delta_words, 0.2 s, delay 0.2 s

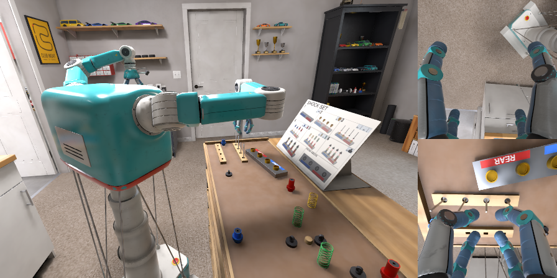R 158 323 898, 1 100 0, -62 0 -78, 34, tips 0 -24 123, 23 0 123, 0 24 123, -24 0 123. L -444 148 1149, -1 100 -1, 83 0 -55, 126, tips 0 73 123, 73 0 123, 0 -73 123, -73 0 123. Base. Camera 1327, -1 37 93, 100 4 0

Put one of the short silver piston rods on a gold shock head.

R left 8 down 66 away 1 cw 1 tipleft 1 close 1t500500500i499500500m500500500r500500500 L right 0 B500500500
